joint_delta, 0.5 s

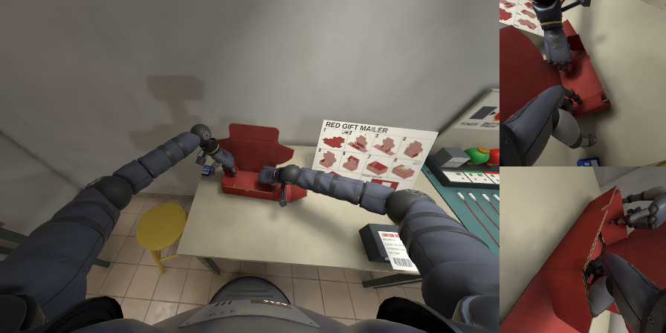R joints 54 32 -85 86 40 -37 -16, 580 -91 786, 44 -23 -87, 27 95 -12, 0, tips 20 33 107, 20 48 105, 6 46 63, -10 44 56, -22 42 50. L joints 58 25 -65 68 78 -75 -55, 575 122 851, 0 25 -97, -1 97 25, 46, tips 15 -6 125, 15 -90 125, 6 -44 74, -10 -40 66, -22 -40 59. Torso joints 736. Base. Head 0 50. Camera 122 0 1443, 64 0 -76, 0 -100 0

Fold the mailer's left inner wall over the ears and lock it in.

R490494492471505528487500t500525484i503486490m500498500r500499500l500500500 L514494482505466482559511t500509500i500493501m500500500r500500500l501501501 T499 B500500500 E500500
